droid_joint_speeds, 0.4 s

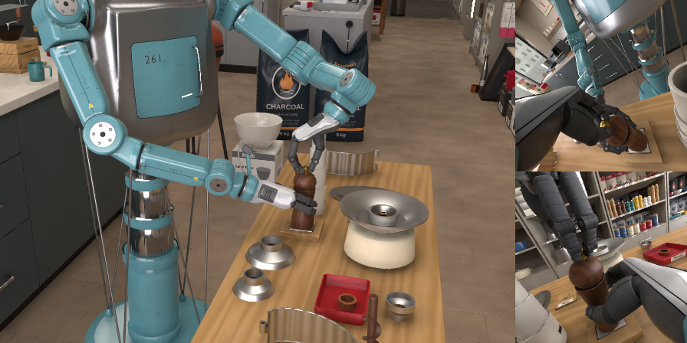R joints 30 1 -55 60 34 -9 58, 492 134 861, 2 87 -49, 100 -2 2, 38, tips 16 21 124, 21 72 125, 4 74 125. L joints 59 19 -48 58 85 -95 -91, 493 136 956, 1 -1 -100, 49 87 -1, 10, tips 15 -34 124, 24 -59 125, 6 -59 125. Torso joints 398. Base. Camera 1386 -862 1490, -67 63 -38, 68 73 2

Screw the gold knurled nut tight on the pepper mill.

[0.00, 0.00, 0.00, 0.00, 0.00, 0.00, 0.00, 0.76, 0.000, 0.000, 0.000, 0.000, 0.000, 0.000, 0.000, 0.000, 0.000, 0.19, -0.21, -0.15, -0.41, -0.05, -0.28, -0.66, 1.00, 0.000, 0.000, 0.000, 0.000, 0.000, 0.000, 0.000, 0.000, 0.000, 0.000, 0.000, 0.000, 0.000]
